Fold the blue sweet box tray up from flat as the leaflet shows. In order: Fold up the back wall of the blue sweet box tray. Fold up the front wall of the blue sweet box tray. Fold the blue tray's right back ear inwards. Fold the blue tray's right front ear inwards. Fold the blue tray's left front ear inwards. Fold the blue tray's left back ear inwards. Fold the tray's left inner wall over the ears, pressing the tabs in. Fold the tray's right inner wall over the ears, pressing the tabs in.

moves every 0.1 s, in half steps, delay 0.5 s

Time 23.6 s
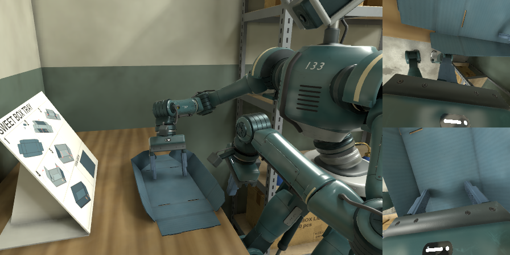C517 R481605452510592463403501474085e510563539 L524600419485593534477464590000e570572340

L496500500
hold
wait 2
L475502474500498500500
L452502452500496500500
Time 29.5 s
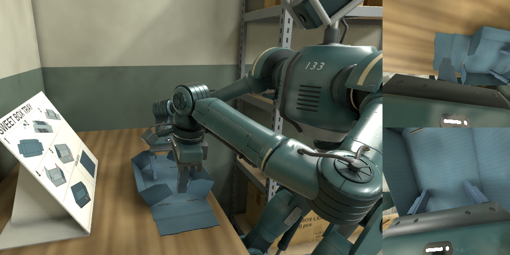C517 R481605452511592463403501474085e510563539 L492583394489599510479487597000e554552341

L500540500492500493500
L498522501
L500516500499500498500
hold
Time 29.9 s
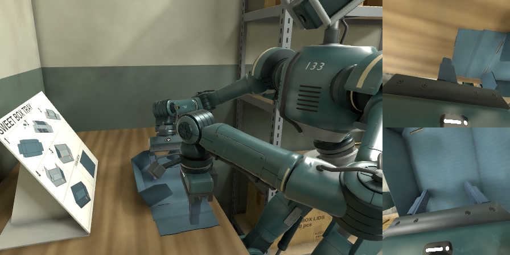C517 R481605452511592463403501474085e510563539 L500598384499600502479498598000e559555338

hold
L492512512
L487508524
L485506529
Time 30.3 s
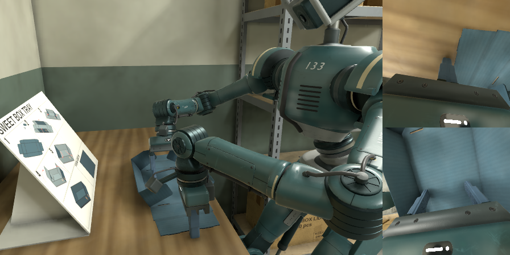C517 R481605452510592463403501474085e510563539 L500605384504600496480505598000e557557341

L488504523501502502500
L493502514498502516500
L493500514498502529500
L495496513498500538500
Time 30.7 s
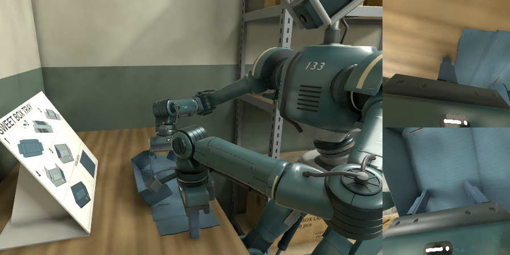C517 R481605452510592463403501474085e510563539 L500605384504600496480504598000e556557341

L496494511498498538500
L495494513500494533500
L495496513503492525500
L495496513505490522500
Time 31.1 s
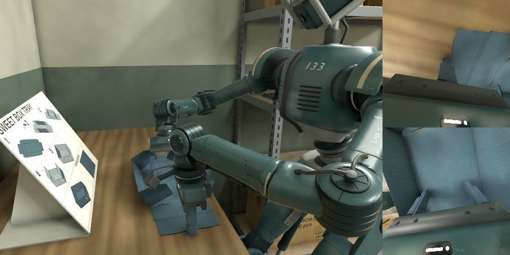C517 R481605453510592463403501474085e510563539 L498605386501600494480506598000e555557343

L496492515507490521500
L492474521514500516500
L489458529521510512500
L486458542526514508500
